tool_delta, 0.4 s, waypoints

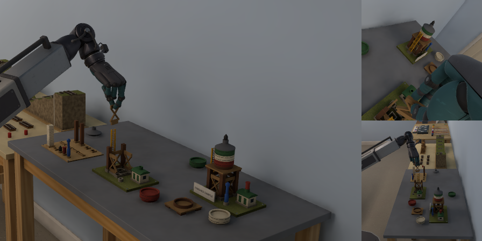R -181 451 1676, 5 99 9, 84 1 -55, 1, tips 15 39 122, 23 55 121, 6 55 123, -8 29 64, -17 31 56. Base. Camera 678, 1 28 96, 100 -5 0

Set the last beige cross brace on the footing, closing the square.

R477559588497500533499t500509497i500498499m499495498r500500499l501500501 B500500500
